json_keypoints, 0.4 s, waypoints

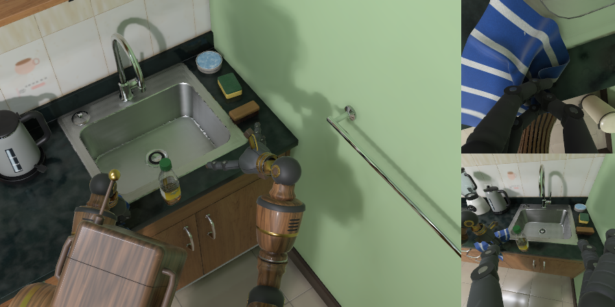R 715 -52 511, 50 73 -46, 82 -57 0, 126, tips 0 -76 145, 23 103 129, 0 74 146, -23 102 129. L 602 306 190, 8 3 -100, 38 -93 0, 0, tips 0 3 142, 23 12 140, 0 -11 149, -23 14 139. Camera -313 -319 1884, 59 15 -79, 22 -98 -3
{"right": {"points": [654.4, -139.2, 566.8, 654.8, -10.1, 511.3, 774.9, -93.4, 510.9], "thumb": [0.0, -75.7, 145.1], "index": [23.0, 102.6, 128.8], "middle": [0.0, 74.3, 146.3], "ring": [-23.0, 102.4, 128.9]}, "left": {"points": [591.7, 302.5, 309.8, 605.4, 297.1, 190.3, 597.9, 315.6, 190.3], "thumb": [0.0, 3.1, 142.1], "index": [23.0, 12.5, 139.5], "middle": [0.0, -10.7, 148.9], "ring": [-23.0, 14.2, 139.1]}}

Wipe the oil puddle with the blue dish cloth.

{"right": {"points": [654.9, -138.4, 566.6, 662.6, -14.5, 511.1, 767.9, -87.5, 510.7], "thumb": [0.0, -63.7, 145.1], "index": [23.0, 102.0, 129.3], "middle": [0.0, 60.9, 146.5], "ring": [-23.0, 102.4, 128.8]}, "left": {"points": [583.6, 301.3, 329.7, 603.8, 296.9, 211.1, 597.6, 315.9, 211.0], "thumb": [0.0, -16.8, 128.7], "index": [23.0, 12.9, 139.0], "middle": [0.0, 13.4, 138.7], "ring": [-23.0, 14.5, 138.8]}}
